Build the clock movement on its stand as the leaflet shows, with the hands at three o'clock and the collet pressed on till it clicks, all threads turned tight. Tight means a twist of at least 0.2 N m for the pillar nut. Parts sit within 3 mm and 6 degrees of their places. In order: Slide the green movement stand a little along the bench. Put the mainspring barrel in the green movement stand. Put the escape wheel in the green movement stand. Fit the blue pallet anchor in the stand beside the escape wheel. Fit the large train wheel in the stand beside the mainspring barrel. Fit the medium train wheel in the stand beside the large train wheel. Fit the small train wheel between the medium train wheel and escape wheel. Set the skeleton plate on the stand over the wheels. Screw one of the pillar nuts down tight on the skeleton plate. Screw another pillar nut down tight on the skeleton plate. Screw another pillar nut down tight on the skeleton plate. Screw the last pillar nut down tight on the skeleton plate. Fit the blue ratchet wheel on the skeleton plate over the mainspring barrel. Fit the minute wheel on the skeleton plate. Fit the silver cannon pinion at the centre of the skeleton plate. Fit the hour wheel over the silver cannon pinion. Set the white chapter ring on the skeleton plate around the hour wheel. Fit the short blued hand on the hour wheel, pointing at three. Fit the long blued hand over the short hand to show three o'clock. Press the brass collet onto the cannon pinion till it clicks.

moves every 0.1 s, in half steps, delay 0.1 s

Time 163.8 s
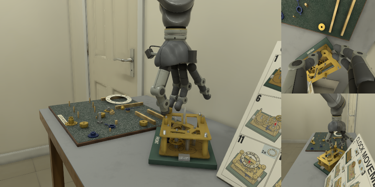C513 R519544408500600500575500567033t500467677i530524678m500523678r470624657e446411388

R455500470t500509498
R481498455t500503499
R516498464t500500501
R532502464
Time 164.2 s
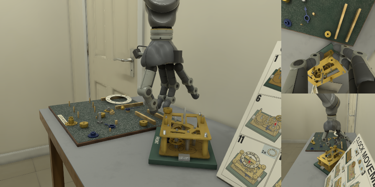C513 R513544405501600501574499567029t500475675i530524678m500527679r470624657e443407387

R530502461m500493499
R539500490t500499500m500490498
R546500532m500491498
R522502541m500497500
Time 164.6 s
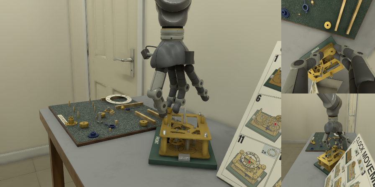C513 R520544400500600500574500567028t500474676i530525678m500525678r470624657e448409385

R485500534m500501500
R468498538t500503499
R466500544t500506499m500502500
R460502516t500509498e470486508
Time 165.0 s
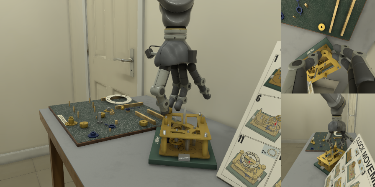C513 R520544406500600500574500567033t500467677i530524678m500523678r470624657e447411388

R455502472t500510498
R481498455t500504499
R516498464t500499500
R532502464t500498500
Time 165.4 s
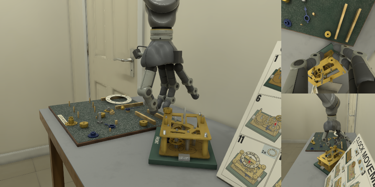C513 R513544405500600501574499567028t500475675i530524678m500527679r470624657e443407387

R529502459m500493498
R522498484m500490498
R519498518m500490498
R514500521m500493499
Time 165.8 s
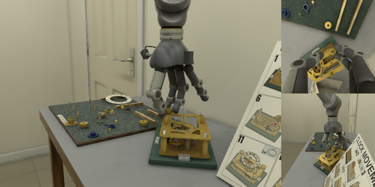C513 R519544400500600501574500567029t500474676i530526678m500527678r470624657e447408385

Rm500499500
Rm500503501
hold
hold
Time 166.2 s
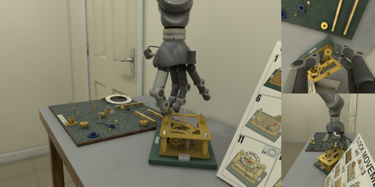C513 R520544402500600500575500567025t500474676i530524678m500522678r470624657e448409386

hold
R500500500
R509500504
R527500510
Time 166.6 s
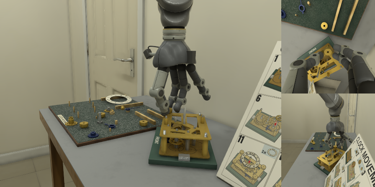C513 R520544403500600500575500567027t500474676i530524678m500524678r470624657e448410386

R521500515
R494500521t500501500
R471500533t500503500
R466500546e473504521
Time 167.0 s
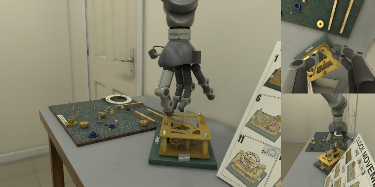C513 R523544404500600499575500567030t500470676i530524678m500524678r470624657e449411387

R464502534t500508499
R455502491t500511498
R464500458
R498498459t500501499
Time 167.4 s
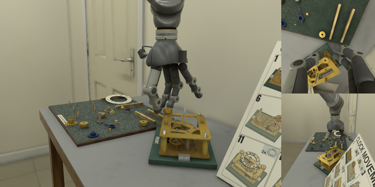C513 R515544408500600500574500567027t500473676i530524678m500524678r470624657e443409388

R525500468
R531502459t500498500m500494498
R534500474m500491497
R547500512m500490497
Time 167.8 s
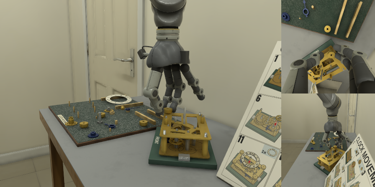C513 R518544400500600500574500567032t500474676i530525678m500530679r470624657e447408385

R539500539
R500502539m500500501
R473500533m500502501
R466500546
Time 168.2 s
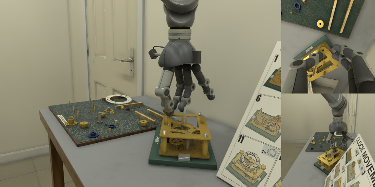C513 R524544404500600499575501567028t500470676i530524678m500522677r470624657e449411387

R464502535t500507499e472496517
R455504493t500509498
R464500458
R500496459t500501500
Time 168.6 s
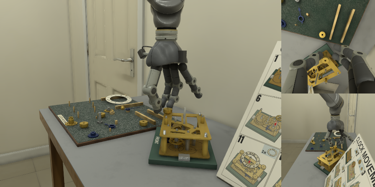C513 R515544408500600499574500567028t500473676i530524678m500524678r470624657e443409389

R527500467
R531502457m500495499
R532500474m500491498
R546498514m500490498
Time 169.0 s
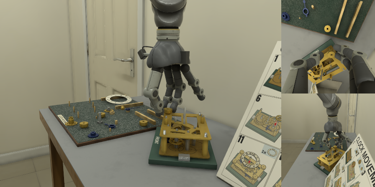C513 R517544401500600500574500567034t500474676i530524678m500531679r470624657e446407385

R539500539
R502504539m500499500
R475500534m500502500
R466500546
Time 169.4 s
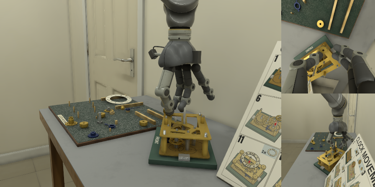C513 R523544404500600499574501567029t500470677i530524678m500522678r470624657e448411387

R462504535t500507498e470494514
R452504496t500510497e467476501
R463500460t500507498
R501496457t500501500
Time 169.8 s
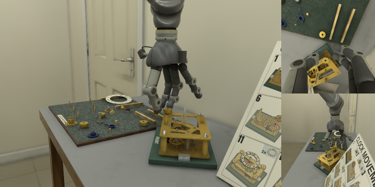C513 R513544407500600500574500567027t500474675i530524678m500524678r470624657e442407388

R527500467
R533502458
R530502463m500493499
R523500499t500499500m500490498
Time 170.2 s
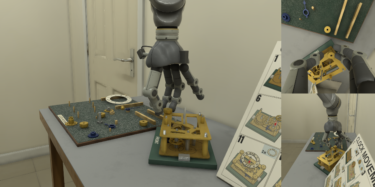C513 R517544401500600500574500567034t500474676i530524678m500532679r470624657e446407385

R518500520m500491498
R507500516m500497499
R501500504m500501500
Rm500503501
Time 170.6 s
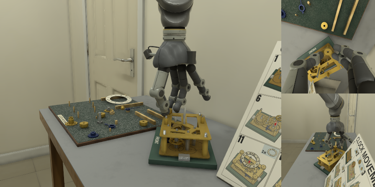C513 R520544402500600500575500567024t500474676i530524678m500522677r470624657e448409386

hold
hold
hold
hold
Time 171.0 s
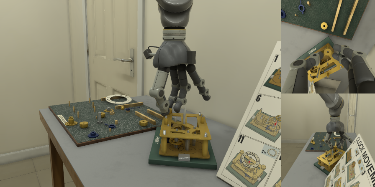C513 R520544403500600500575500567027t500474676i530524678m500524678r470624657e448409386

Rt500505500i500495500m500495500
R500502500
Ri500495500m500495500
Rt500505500i500495500m500495500
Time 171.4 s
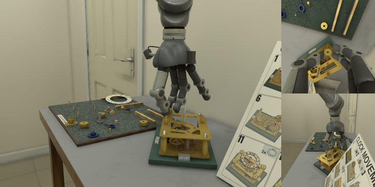C513 R520544403500600500575500567021t500476676i530521678m500521678r470624657e448410386

Rt500505500i500495500m500495500
Rt500499500i500495500m500495500
Ri500495500m500499500
Ri500495500
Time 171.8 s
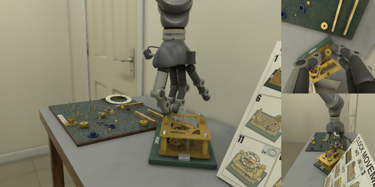C513 R520544403500600500575500567015t500478676i530515678m500517679r470624657e448410386

Ri500495500
Ri500495500
Rt500501500i500499500m500498500
Rt500511496i500493496m500490496r500497503
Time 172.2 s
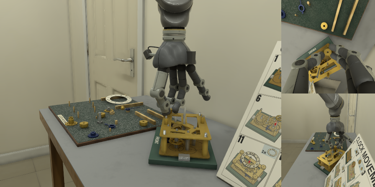C513 R520544403500600500575500567016t500477676i530510678m500517679r470624657e448410386

Rt500521491i500485492m500482492r500493506
Rt500527487i500480490m500478490r500493506
Ri500482491r500492506
Rm500478490r500492506
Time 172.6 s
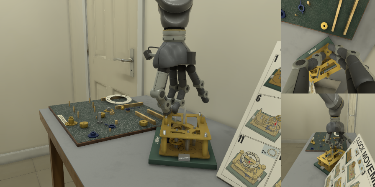C513 R520544402500600500575500567010t500481674i530507676m500514678r470618663e448410386

Rt500524489r500492506
Rr500492505
Rr500492505
hold
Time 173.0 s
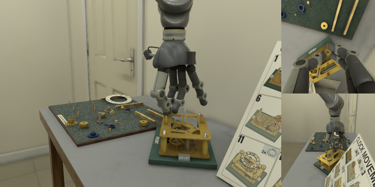C513 R520544402500600500575500567009t500482674i530507676m500515678r470608670e448410386

R500500500500502500500r500493504
R498500500500516500500
R498498498500528500500
R498498498500534500500i500484492m500477490r500497501
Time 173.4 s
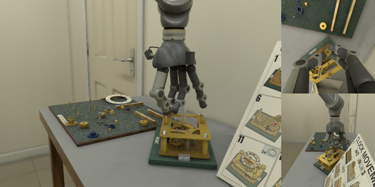C513 R520544402500600500580500560009t500482674i530506676m500515678r470601674e447410387

R496500497500536500500t500519492i500488495m500481492r500496502
R496500499500536500500t500517493i500490496m500482493
R496500499500534500500t500516494i500491496m500483493r500496501e487508516
R496500499502534500500t500517493i500489495m500482492r500498500
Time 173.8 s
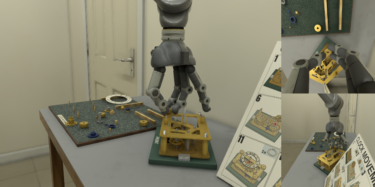C513 R519544402500600500593500537010t500482674i530506677m500515678r470597676e445411389

R496500499500536500500t500520491i500487494m500480491r500498500
R496500499500536500500t500523489i500485493m500478490
R496500499500534500500t500524488i500485492m500477489
R496500501500534500500
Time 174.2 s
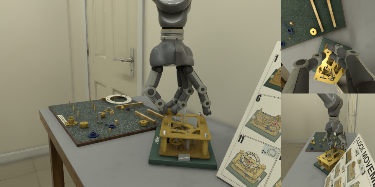C513 R519544401500600500600500508009t500482674i530505676m500515678r470594676e442413392

R498500502500536500500t500523489
R498500502500536500500e485512515
R498500502500534500500
R498500502500522500500
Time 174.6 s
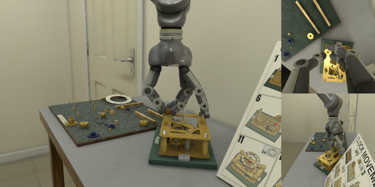C513 R518544401500600500599500485008t500483674i530505676m500514678r470594676e440415395

hold
hold
R502498500t500517493i500490495m500482492
Rt500506498i500496499m500494498
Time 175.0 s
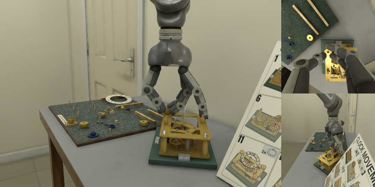C513 R518544401500600500598500479008t500483674i530505676m500514678r470594676e439415396

R502496500t500499500i500501500m500501500
R502494500500498498500t500498500i500502500m500502500
R502496500500486498500t500497500i500503500m500502500
R502498500500472500500t500497500i500505500m500503500
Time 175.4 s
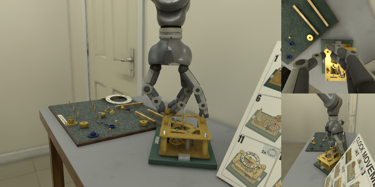C513 R518543402500600500599500483014t500480675i530507676m500517678r470594676e439414395

R504500499500466500500t500490501i500518501m500509500r500514493
R504500499500464500500i500518501r500520489
R504498499500464500500t500495501i500513501m500505500
R504500501500466500500t500499501i500505501r500514490
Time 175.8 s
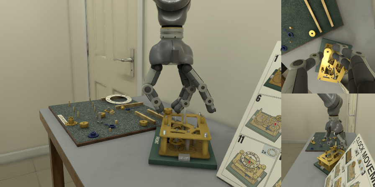C513 R519543402500600500599500511030t500472675i530524677m500525678r470611667e442412392

R504500501500466500500r500511492e507496493
R504500503500466500500r500509493
R504498501500466500500r500506495
R504498501500466500500
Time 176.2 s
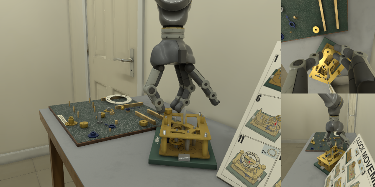C513 R519543402500600500594500533029t500472676i530526678m500525678r470622659e443411390

R502500500500466500500r500502498
R502502502500466500500
R502500500500466500500
R502500502500468500500
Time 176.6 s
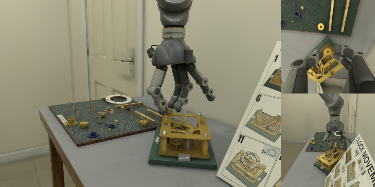C513 R520543402500600500580500560029t500472676i530526678m500525678r470624657e447409387

R502502500500480500500
R500504502
R500504500
hold
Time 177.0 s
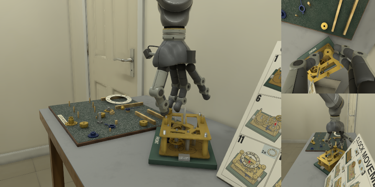C513 R520544403500600500575500567029t500472676i530526678m500525678r470624657e448409386

hold
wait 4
Rt500506500i500495500m500494500
R500502498
Rt500506500i500495500m500494500
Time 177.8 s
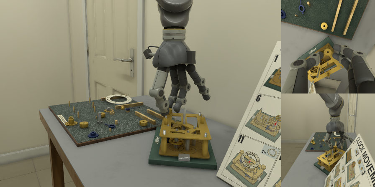C513 R520544403500600500575500566024t500475676i530523678m500523678r470624657e448409386

Rt500506500i500495500m500494500
Rt500506500i500495500m500494500
Rt500501500i500495500m500494500
Ri500495500m500499499
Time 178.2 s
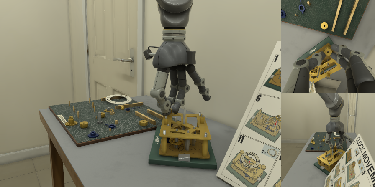C513 R520544402500600500575500566014t500480677i530517678m500517679r470624657e448409386

Ri500495500
Rt500500499i500495500
Ri500495500
Ri500494500
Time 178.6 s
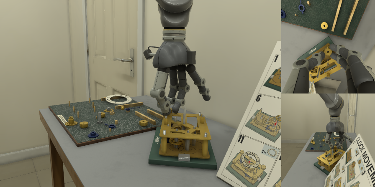C513 R520544402500600500575500566015t500478676i530511679m500517678r470624657e448410386

Rt500507498i500496498m500495499r500499501
R500500500t500518493i500489494m500487495r500497503
Rt500526489i500483491m500481492r500494505
Rt500520492i500487494m500486494r500492506
Rt500521490i500485492m500484493r500492506
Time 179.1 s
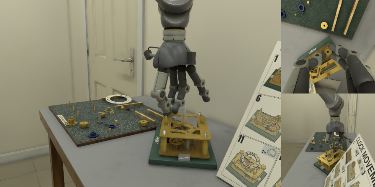C513 R520544402500600500575500566009t500482675i530509677m500514677r470620660e448410386

Rt500523489i500482491m500482492r500492506
Rt500526487i500480490m500480491r500492505
Rr500492505
Rr500492505
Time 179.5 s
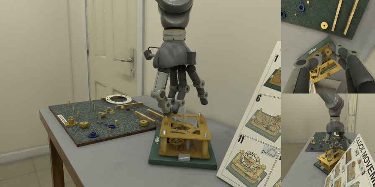C513 R520544402500600500575500566008t500482675i530509677m500514677r470610667e448410386

R500498502500502500500r500493504
R500498502500514500500r500493504
R498498500500528500500r500493504
R498498500502534500500
